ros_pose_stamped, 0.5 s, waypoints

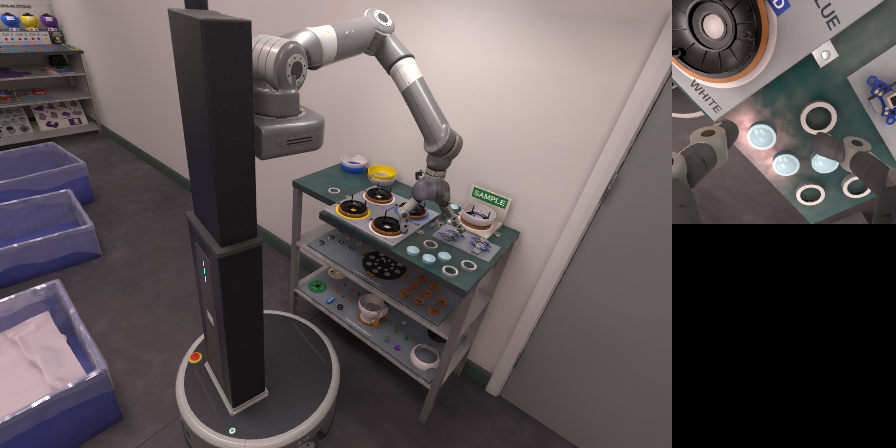R 451 -232 70, 0 0 -100, 89 -45 0, 68, tips 0 -56 176, 30 125 157, 0 35 164, -30 122 159. Base. Camera -406 -824 674, 55 65 -53, 79 -60 9
pose: {position: {x: 0.4513, y: -0.2315, z: 0.0701}, orientation: {x: -0.851, y: -0.525, z: 0.000, w: 0.003}}
gripper: {position: 0.0678}
thumb: {thumb_x: 0.0000, thumb_y: -0.0560, thumb_z: 0.1760}
index: {index_x: 0.0303, index_y: 0.1247, index_z: 0.1570}
middle: {middle_x: 0.0000, middle_y: 0.0351, middle_z: 0.1640}
ring: {ring_x: -0.0303, ring_y: 0.1221, ring_z: 0.1594}
base: {forward: 0.0000, left: 0.0000, turn_left: 0.000}

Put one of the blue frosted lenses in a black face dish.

pose: {position: {x: 0.4680, y: -0.2943, z: 0.0570}, orientation: {x: -0.931, y: -0.365, z: -0.001, w: -0.002}}
gripper: {position: 0.0416}
thumb: {thumb_x: 0.0000, thumb_y: -0.0329, thumb_z: 0.1583}
index: {index_x: 0.0303, index_y: 0.1246, index_z: 0.1570}
middle: {middle_x: 0.0000, middle_y: 0.0305, middle_z: 0.1600}
ring: {ring_x: -0.0303, ring_y: 0.1248, ring_z: 0.1568}
